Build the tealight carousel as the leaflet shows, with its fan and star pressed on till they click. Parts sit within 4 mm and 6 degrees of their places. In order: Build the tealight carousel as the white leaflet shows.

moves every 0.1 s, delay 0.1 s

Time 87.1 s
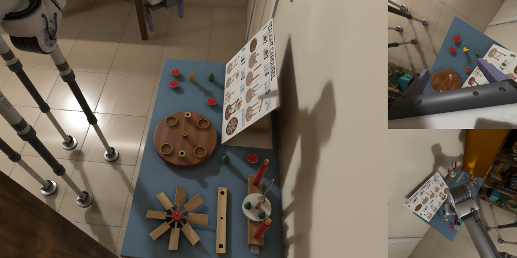C557 R472657457500600503583499556110e399614506

B500454500
B500455500
B500458500
B500461500
B500464500
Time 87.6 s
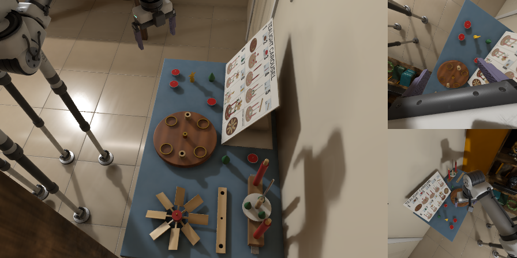C557 R466657436500600503583499556110e393614485

B500468500
B500472500
B500477500
B500482500
B500487500
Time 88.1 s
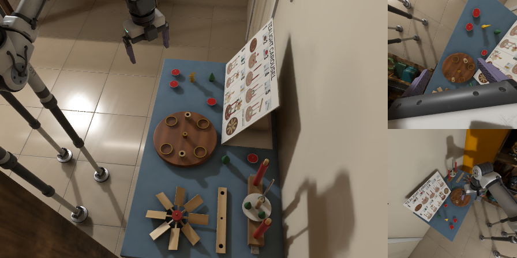C557 R462657423500600503583499556110e389614472

B500493500
hold
hold
R501502501501504501460
R503504501503509502460
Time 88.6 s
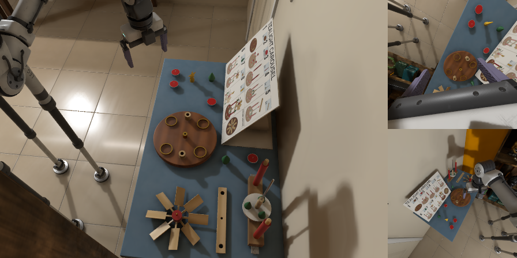C557 R462657421500600503583499556110e389614470

R507509503506515503460
R511515505509520504500
R516522507511526504460e522503492
R521527507512529504464e523504492
R524529508513530502500e521505492
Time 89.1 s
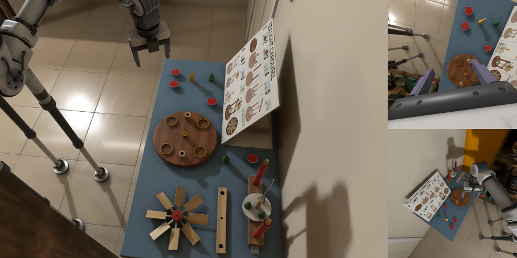C557 R467665424497599516597499526072e398616467

R525530508514530501500e519507493
R526531509514530499500e515508495
R527531508513530498500e513509496
R528532507513530496500e509509498
R529533507513530495500e506510500
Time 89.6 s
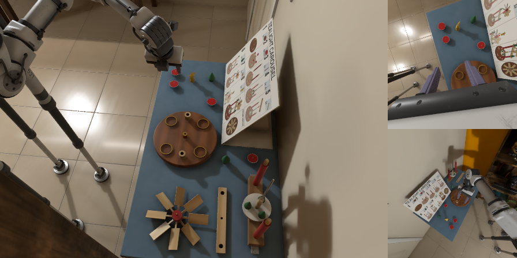C557 R481682428513591539595500469057e406620465

R530533506512530493500e502510502
R531534506511530492500
R531535505510531491500
R532536505509531490500
R533537504508530489500
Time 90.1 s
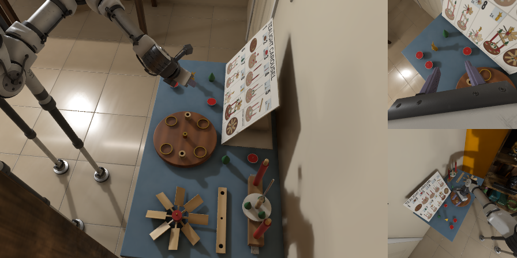C557 R496699432546579540566500425057e406627466

R533539503507530488500
R531539502506527489500
R528537502504524490500
R521529501502517492500
R514521502500511495500
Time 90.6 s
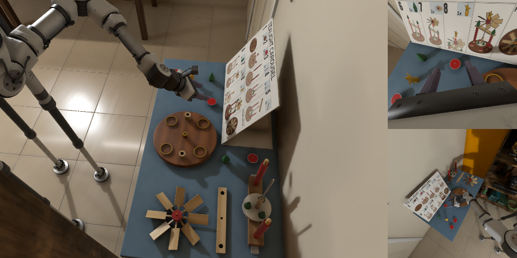C557 R510716433570567523531501405057e404641469

R507511501500505497500
hold
hold
hold
hold
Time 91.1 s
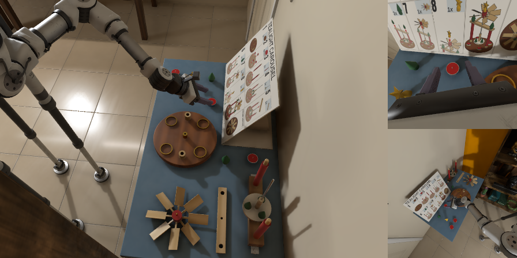C557 R512720433574564519524500403057e403644470

R503507502
R505514504
R507519505
R508518505
R508517503
R507513501
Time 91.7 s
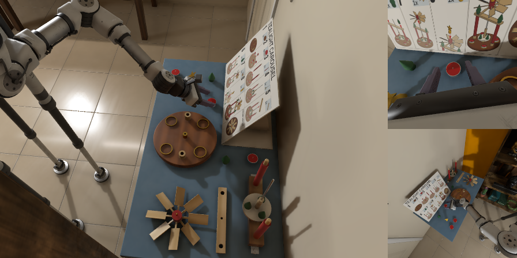C557 R516728435574564519524500403057e405650468

R504507501
hold
R500500500
R500500500500500500476
hold
hold
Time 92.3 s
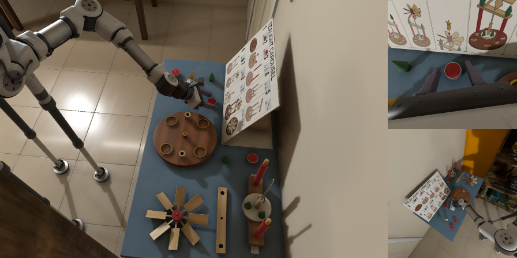C557 R517730435574564519524500403057e406652468

R500500500
hold
hold
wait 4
R500493500
R499484498
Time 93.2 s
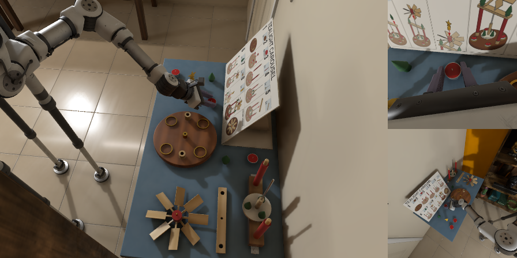C557 R517730435574564519524500403037e406651468

R497475489500502500500
R493471477500504500500
R487473459500507500500
R482479447500509500500
R481490443500509500500
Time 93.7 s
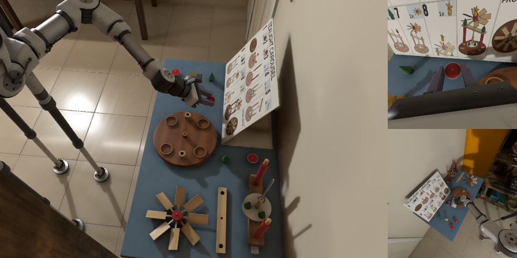C557 R513718424575564514518500402037e407642468

R484500450500508501500
R490510466499506501500
R495514483
R498511495
R499504498500501500500
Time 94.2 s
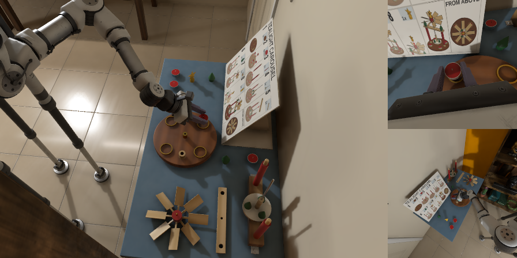C557 R508720406576565506508499400037e411646466

R500500500
hold
hold
R501502501
R502504501
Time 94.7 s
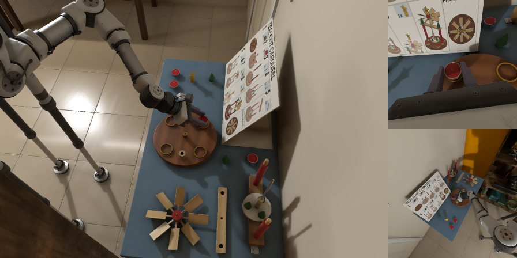C557 R508721406576565505507500400037e410646466

R501506501
R500506500
R500506500
R500506500
R500505500
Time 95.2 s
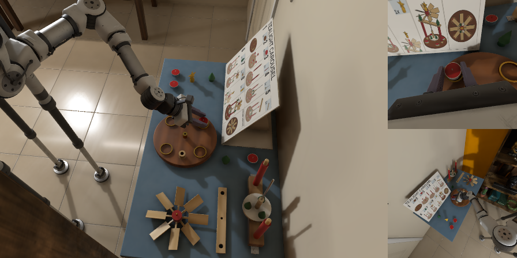C557 R508724406576565505507500400037e411648465

R500505500500500500521
hold
hold
hold
hold
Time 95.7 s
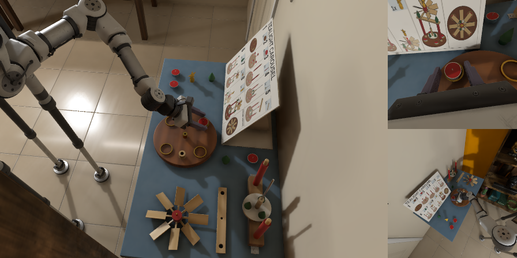C557 R508725406576565505507500400058e411649465

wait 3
R496492500
R491483499
R488471497500498500500
R489465491500495500500
R505465477500491501500
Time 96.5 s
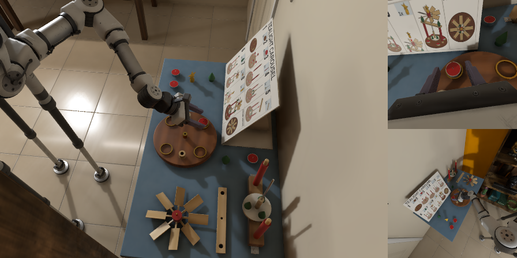C557 R504715405576565507510500400058e409642466

R524472464500487502500
R539483455500485503500
R546492453500484503500
R548499454500485502500
R550504455500485502500
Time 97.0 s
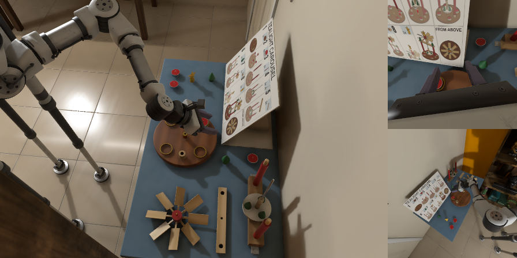C557 R520707386570568523531500405058e435643442

R550510459499486502500
R549515463499486502500e532516429
R543521473499488501500
R535524482500491500500
R524525494500494500500
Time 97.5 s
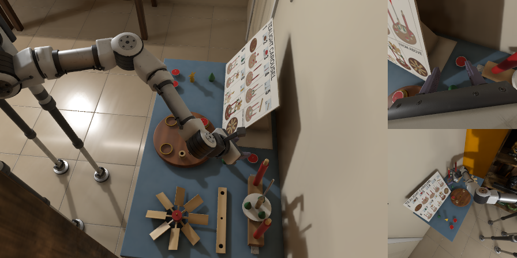C557 R543713368560570538553501415058e450652409

R515520500500497500500
R508512503
hold
hold
hold
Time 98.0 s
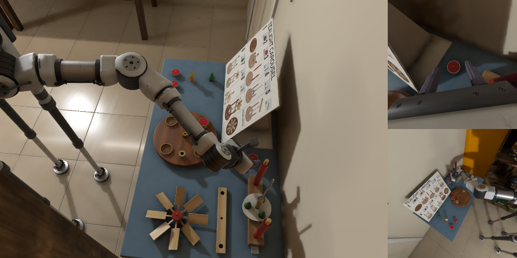C557 R548720368558571540556501417058e451656404

R503507503
R506514505
R507520506
R507519504
R507517504
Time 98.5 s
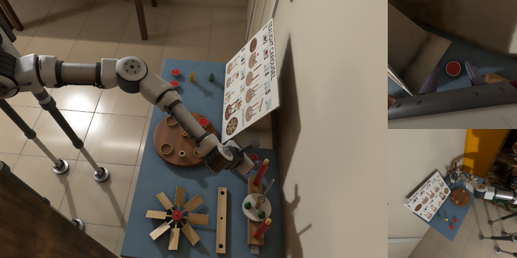C557 R551727370559570540556501417058e450659402

R506513504
R503508502
hold
R500500500
R500500501500500500476
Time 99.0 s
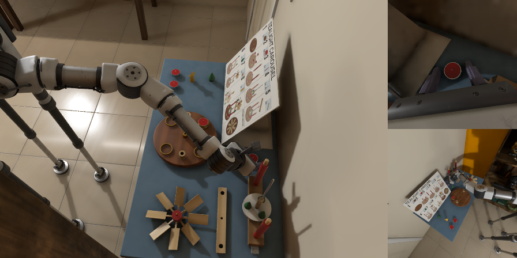C557 R552730371559570540556501417058e450662400

hold
hold
hold
hold
hold
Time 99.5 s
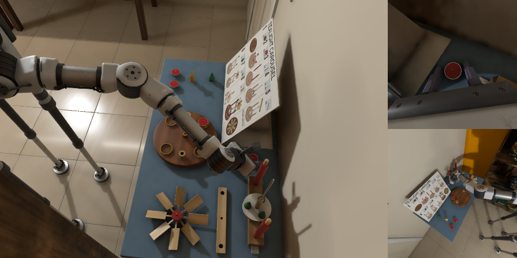C557 R552730371559570540556501417037e450662400

hold
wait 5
R500493500
R499484500500501500500
R494474500500505500500e500481521
R486470501500509500500
